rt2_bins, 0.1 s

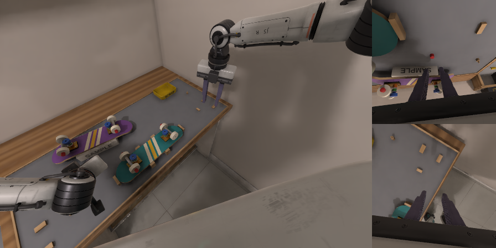R 540 -249 946, 0 0 -100, -64 -77 0, 44. L 419 286 869, 61 41 -68, -55 83 1, 29. Base. Camera 142 -21 1350, 59 -17 -79, -28 -96 0

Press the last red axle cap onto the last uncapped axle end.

0 128 128 128 128 128 128 168 128 128 125 132 120 125 198 128 128 128
